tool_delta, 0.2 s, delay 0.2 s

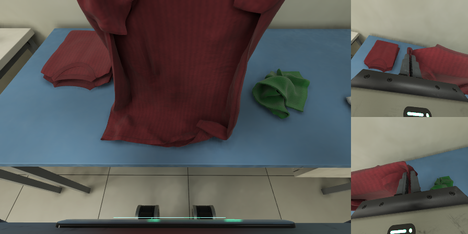R 176 -23 331, 1 47 88, 100 0 -1, 8. L -165 -22 336, 2 47 88, 100 0 -2, 4. Base. Head 0 56. Camera 1261, 0 83 56, 100 0 0

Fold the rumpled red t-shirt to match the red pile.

R499501498499500500497 L500499498501500500496 B411500501 E500500
